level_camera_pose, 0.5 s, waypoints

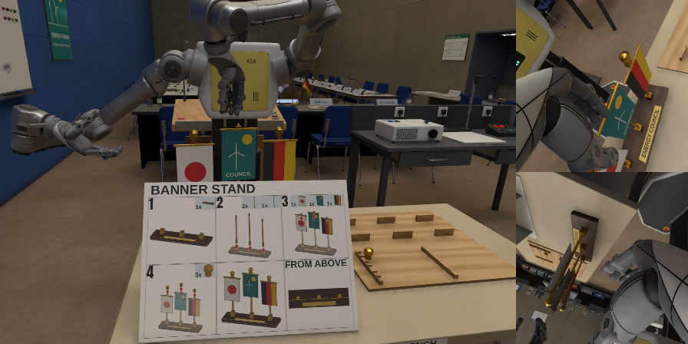R -439 216 1012, 94 -33 -8, 34 93 16, 104, tips 9 -10 133, 25 112 135, 7 113 135, -11 113 131. L -72 128 933, -10 98 -17, -39 -19 -90, 42, tips 14 -22 134, 25 -79 136, 6 -80 135, -11 -80 131. Base. Camera 509, 1 31 95, 100 -2 0
R390554503594467492534593516104t500500500i500500500m500500500r500500500 L482532483490598483461481410042t500500500i500500500m500500500r500500500 B500500500

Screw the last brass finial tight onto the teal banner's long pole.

R390554503594467492534593515104 L512547475487595473418474449041i500501500
